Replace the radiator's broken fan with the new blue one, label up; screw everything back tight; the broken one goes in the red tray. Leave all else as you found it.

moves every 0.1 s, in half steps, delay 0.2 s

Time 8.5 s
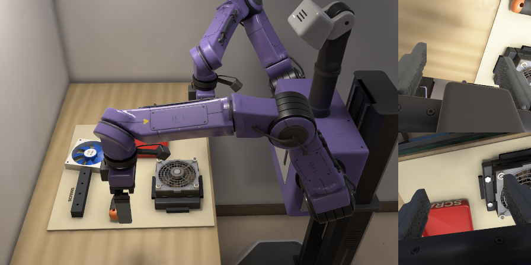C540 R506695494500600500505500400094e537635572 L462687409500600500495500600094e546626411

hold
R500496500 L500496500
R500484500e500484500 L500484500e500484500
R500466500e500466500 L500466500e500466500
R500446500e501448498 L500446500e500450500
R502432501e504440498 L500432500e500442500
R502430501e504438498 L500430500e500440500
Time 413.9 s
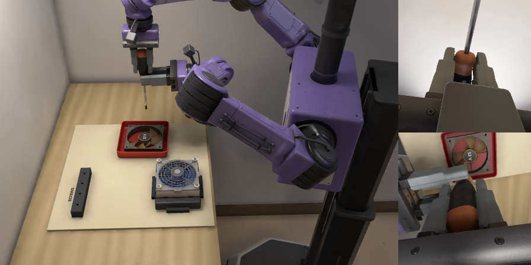C540 R462660509500600498400500495030e536617549 L460665509400507495505499400027e503629435

hold
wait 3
R500500518
R499498538
R497496571503500500500
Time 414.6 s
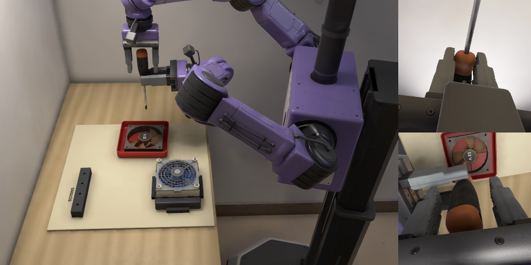C540 R462660509500600498400500495062e536617549 L460665509400507495505499400027e503629435

R495494595 L501500498501498498500
R495494611e512502557 L498510487508492494500
R494494613503500500500e512506557 L492520469519482484500
R494496597 L483538446530470473500
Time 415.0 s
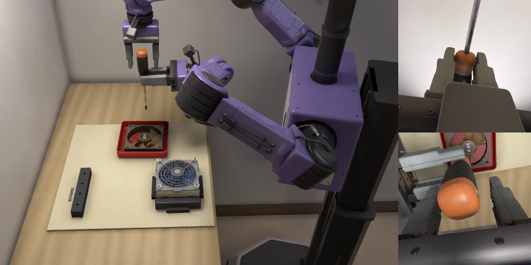C540 R462659517500600499400500495062e537616553 L460665509400507495505499400027e503629435

R495496574 L477552425542458462500
R498498546 L473564411549450455500e490508463
L474570404554444452500e486514451
L476572404555442450500e484520442
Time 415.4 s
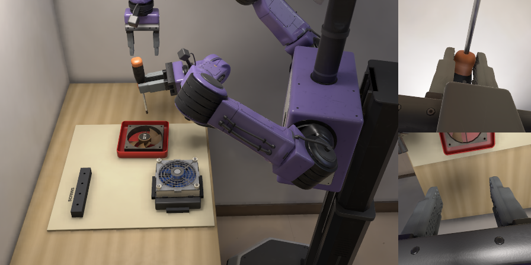C540 R461659533500600499400500495062e539617561 L458670503403519485517511402027e503630433

L478574405555442450500e486524433
L478574408555442450500e487528426
L478572411555444450500e488534419
L480570412557444448500e490540416
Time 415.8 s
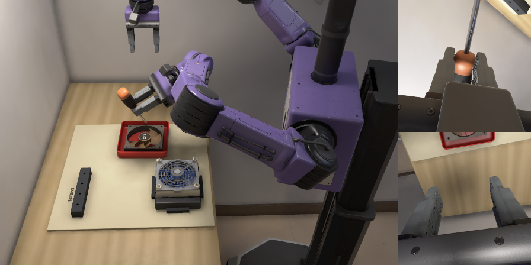C540 R461658536500600500400500495062e539617563 L454681488419549468550528418027e500632425

L480570415557444448500e494546411
L482568416557442448500e498550412
L482568419555442450500e503554413
L481564421555442450500e507556414
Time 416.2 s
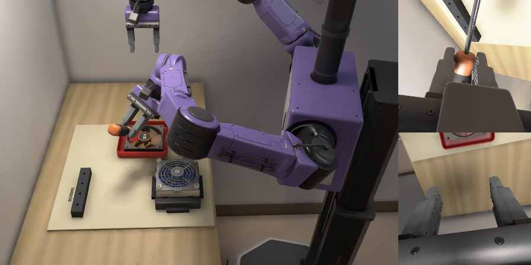C540 R461658536500600500400500495062e539617563 L451692475447578467579531447027e499638412

L479566422555444450500
L481574429550448453500
L485588437545454459500
L489604457532468472500
